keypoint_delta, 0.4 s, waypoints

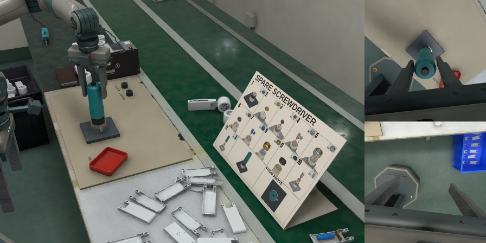R -386 660 714, 0 100 0, 19 0 -98, 128. L -296 727 1245, 0 100 0, 98 0 -20, 58. Base. Camera 897, 0 56 83, 100 0 0

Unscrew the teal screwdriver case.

R500500500500500500500500500 L500501500454500443545500555 B499500500
